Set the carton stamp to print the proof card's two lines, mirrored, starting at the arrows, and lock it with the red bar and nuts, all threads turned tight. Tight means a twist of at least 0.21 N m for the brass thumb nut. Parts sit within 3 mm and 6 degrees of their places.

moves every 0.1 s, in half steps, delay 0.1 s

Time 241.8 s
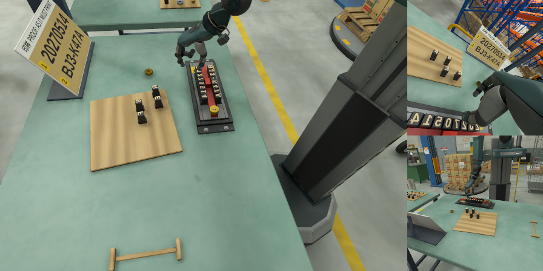C553 R490612406500600500404500526026t515519624i515575625m507544574e540473396

R389498560
R391498559501504502500
R401498551
R419500541501502502500
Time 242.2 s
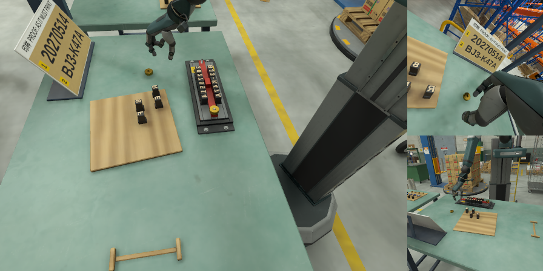C553 R466612418501600500405501530026t515519624i515575625m507544574e539483399

R443502531501502502500
R463504521
R477506512
R484510508
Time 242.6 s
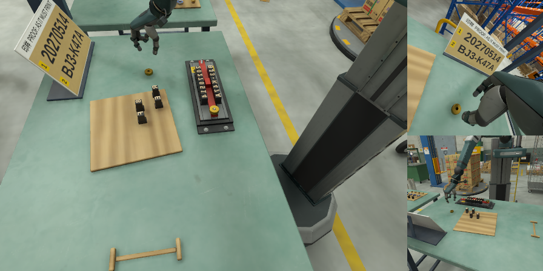C553 R454612424501600500405501531026t515519624i515575625m507544574e538492401

R491518505
R499522503
R502522499
R500522500
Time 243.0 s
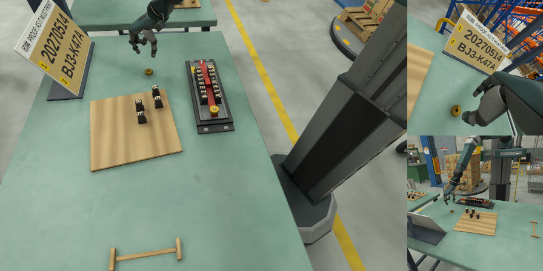C553 R453616425501600500405501531026t515519624i515575625m507544574e537498401

R500522500
R500522500
R500522500
R500524500
